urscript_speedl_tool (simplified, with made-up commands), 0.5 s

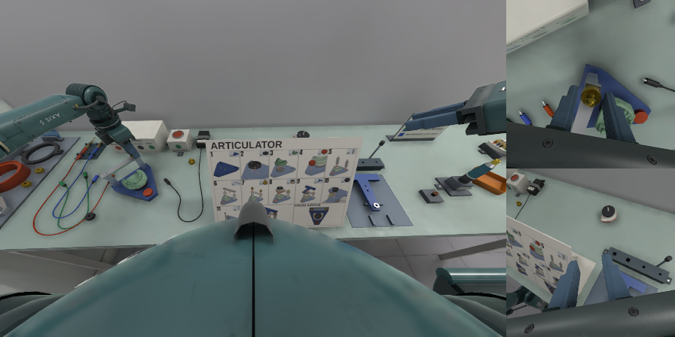R 353 224 303, -46 71 53, 76 0 65, 30. L -431 440 415, 0 100 -1, 82 0 -57, 32. Base. Head 0 52. Camera 541, 0 79 62, 100 0 0

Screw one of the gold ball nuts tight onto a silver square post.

right: speedl(in_tool([0.000, 0.000, 0.000, 0.00, 0.00, 0.00]), a=5)
right: rq_move(186)
left: speedl(in_tool([0.000, 0.000, 0.000, 0.00, 0.01, -0.72]), a=5)
left: rq_move(181)
set_base([0.000, 0.000, 0.000])
set_head([0.00, 0.00])
